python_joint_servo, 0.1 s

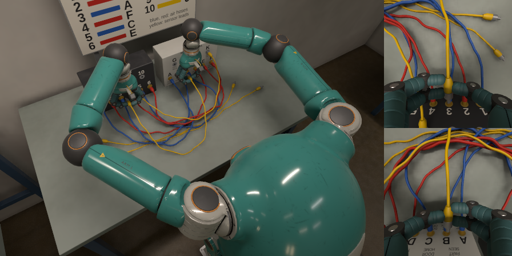R joints 112 38 -66 73 91 -99 -32, 574 -48 110, 0 0 -100, -2 100 0, 7, tips 0 -12 128, 12 11 130, -12 11 131. L joints 106 61 -67 82 94 -97 -47, 581 216 110, 1 0 -100, 5 100 0, 7, tips 0 13 129, 12 -11 130, -12 -11 131. Torso joints 413. Base. Camera -43 353 850, 46 -32 -83, -53 -85 3
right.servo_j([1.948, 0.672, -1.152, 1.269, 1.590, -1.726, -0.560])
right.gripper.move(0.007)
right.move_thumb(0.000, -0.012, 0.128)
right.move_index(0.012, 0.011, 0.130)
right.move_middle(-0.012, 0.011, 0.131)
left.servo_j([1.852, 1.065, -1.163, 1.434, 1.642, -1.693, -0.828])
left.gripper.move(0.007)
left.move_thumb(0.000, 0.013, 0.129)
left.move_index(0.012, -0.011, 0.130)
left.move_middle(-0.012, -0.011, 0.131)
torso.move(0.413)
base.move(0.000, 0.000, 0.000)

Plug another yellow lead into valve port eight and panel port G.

right.servo_j([1.952, 0.639, -1.160, 1.176, 1.567, -1.712, -0.650])
right.gripper.move(0.000)
right.move_thumb(0.000, -0.003, 0.123)
right.move_index(0.012, 0.003, 0.125)
right.move_middle(-0.012, 0.002, 0.125)
left.servo_j([1.852, 1.026, -1.164, 1.357, 1.615, -1.686, -0.887])
left.gripper.move(0.000)
left.move_thumb(0.000, 0.003, 0.123)
left.move_index(0.012, -0.003, 0.126)
left.move_middle(-0.012, -0.002, 0.126)
